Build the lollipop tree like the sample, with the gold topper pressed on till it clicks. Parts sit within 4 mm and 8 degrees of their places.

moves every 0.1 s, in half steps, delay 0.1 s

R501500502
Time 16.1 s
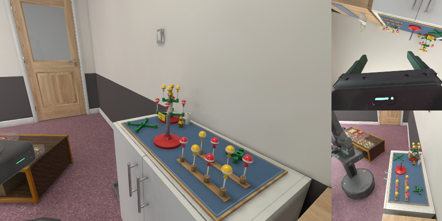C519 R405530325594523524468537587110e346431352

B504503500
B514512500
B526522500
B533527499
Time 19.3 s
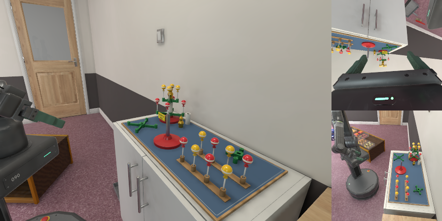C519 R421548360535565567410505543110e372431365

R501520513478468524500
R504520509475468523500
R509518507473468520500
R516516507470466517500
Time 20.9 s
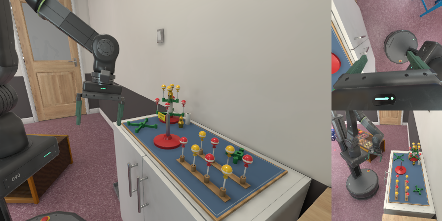C519 R451556377490597480413482454110e390434386

R557484585481464480500
R551484592485464478500
R545484598486464477500
R536482602489464479500
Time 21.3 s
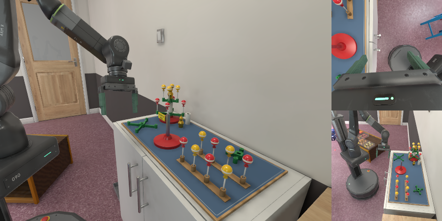C519 R463552396512593467426486434110e391436395

R527482608493466479500
R518484607496468480500
R513484605496468480500
R505484602497470482500
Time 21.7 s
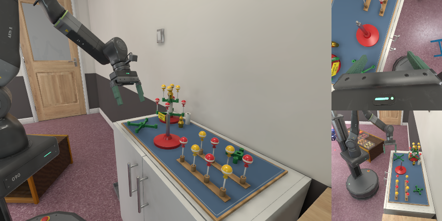C519 R468549419534588467443491418110e389437404

R499484598499472483500
R492486592501474487500
R489486583502476488500
R487488574502478488500
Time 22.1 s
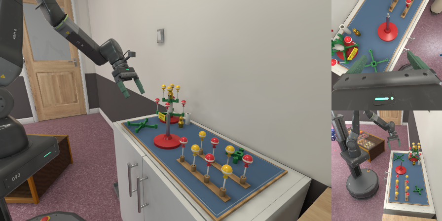C519 R468546440550583474460495408110e386438410

R486490566502480488500
R485492558502484490500
R485492547502486495500
R487494538500488496500
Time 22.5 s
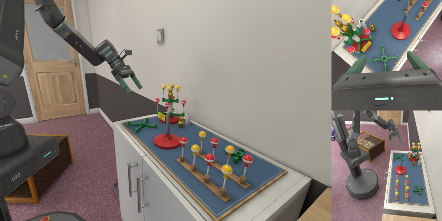C519 R465544455559579482473499404110e384438414

R491494525500492496500
R493496516501496497500
R498498505
hold
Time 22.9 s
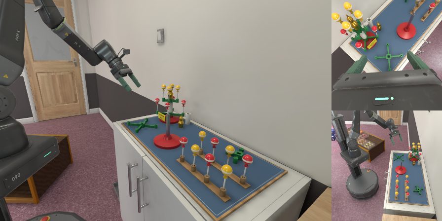C519 R463543460562577486478500402110e382439416

hold
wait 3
R498498494
hold
hold
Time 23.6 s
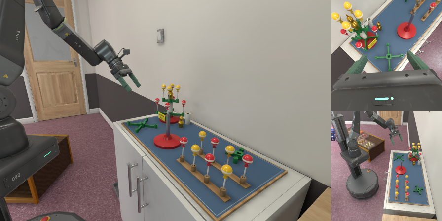C519 R463543460562577486478500402110e382439415

hold
R499500498
R499508498e500510500
R499522498e499524498
R499538498e500538500
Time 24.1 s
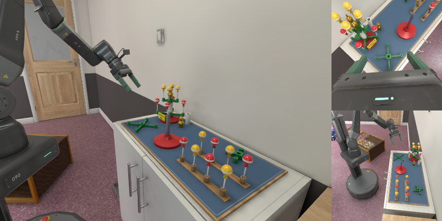C519 R463544460562577486478500402110e382439415

R499548498e503544503
R499552498e504546505
R499548498e503544503
R499540498e499542498
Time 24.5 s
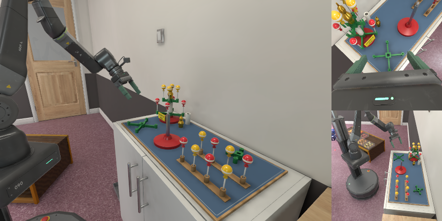C519 R463554460562577486478500402110e383448416

R499540498e499542498
R499540498e499542498
R499540498e499542498
R499532498e496540495
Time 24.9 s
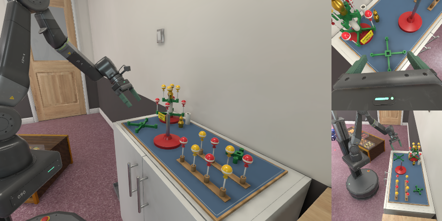C519 R463563460562577486478500402110e383457416

R499518498e495528493
hold
hold
hold
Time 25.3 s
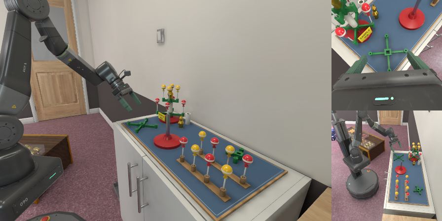C519 R463568460562577486478500402110e382463415

hold
hold
R506510498500500500460
R511524495500500500460
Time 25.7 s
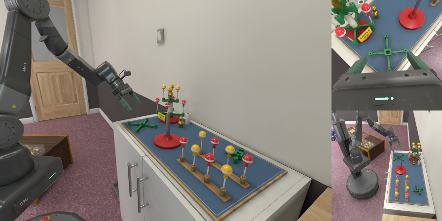C519 R463568460562577486478500402110e382463415

R518542492500500500460
R522552491503500501460
R518548492503498501466
R512532493
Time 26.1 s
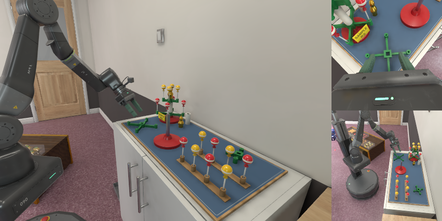C519 R467577458561578486478500403054e387466419

R505514496500500500500
R501504497
hold
hold
R501506497
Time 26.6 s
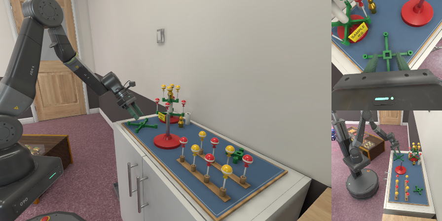C519 R468580458561578486478500402049e390468421

R505514496499500498500
R508528494
R511536495
R509532496
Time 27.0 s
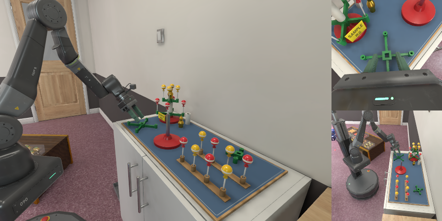C519 R470585457562577486478500402049e392469423

R506520498
R501510497
hold
hold
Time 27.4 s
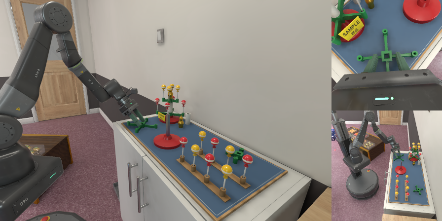C519 R471589457562577486478500402049e396472426

R499498498500500500472
hold
hold
hold
R499500498
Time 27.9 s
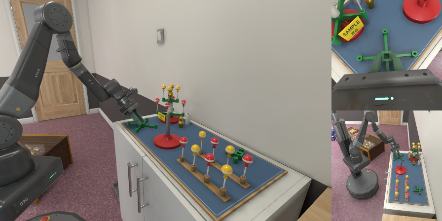C519 R471589457562577486478500402027e396472426

hold
R499500498500500500493
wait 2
R499488498
R499474498
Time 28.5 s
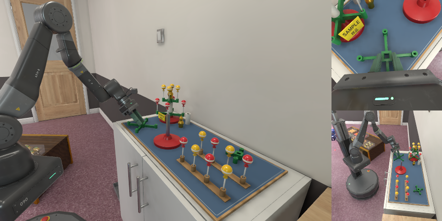C519 R471589457562577486478500402027e396472426

R500450496500498500500
R505432491500494500500
R516414481500488500500
R528408467500480500500
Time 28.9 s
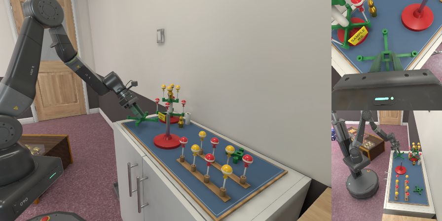C519 R472577456562577488481500402027e391468420

R537418454500472500500
R544432445500468500500
R547446442499464498500
R547456442501464497500
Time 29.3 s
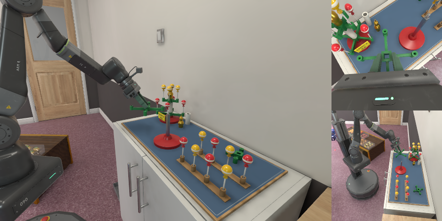C519 R480561446563578502502500400027e385461405

R546464444500466500500
R543466448500466500500
R541466448497466499500
R541466446497468499500
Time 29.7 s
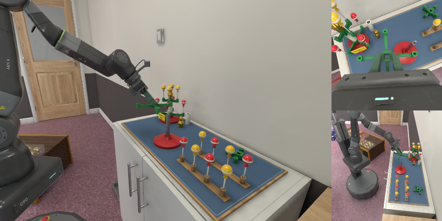C519 R490554434561577518528501404027e383458396

R540468449498468501500
R535474453500470500500
R525488466500478500500
R512506482500488500500
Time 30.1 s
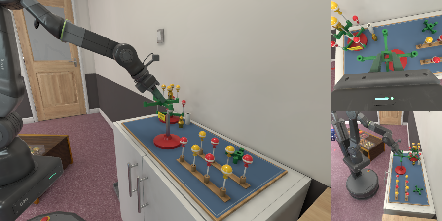C519 R499548424556577531548500412027e385458390

R504514494
R499510498500498500500
hold
hold
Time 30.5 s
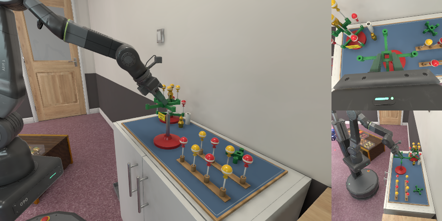C519 R500550423554577533551500414027e388459390

hold
hold
hold
R496498502
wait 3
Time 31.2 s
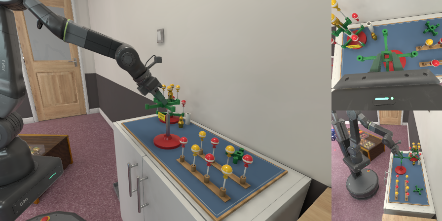C519 R499550423554577533551500414027e388459390

R503500492
R509502485499498498500
R516504476
R521504467500496500500
R519510473
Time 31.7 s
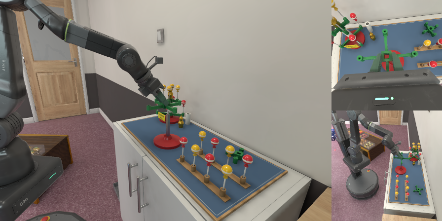C519 R501550420554577533552500415027e389459390

R510516483
R501522493499500498500
R499524498
R499526498
